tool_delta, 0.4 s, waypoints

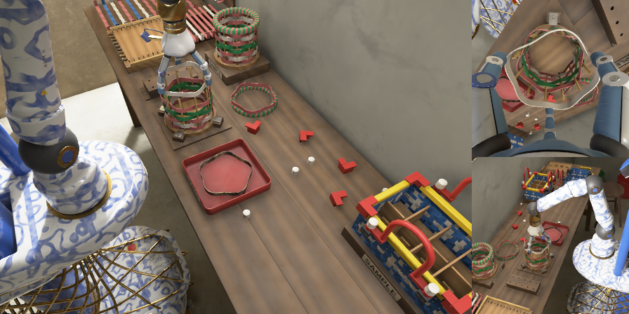R -160 582 778, 0 100 -1, 69 1 72, 138, tips 0 -80 147, 66 36 148, -67 36 147. Base. Camera 757, -1 77 63, 100 1 0

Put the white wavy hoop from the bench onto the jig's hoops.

R500500514500500500485t500523505i467483504m533482504 B500500500
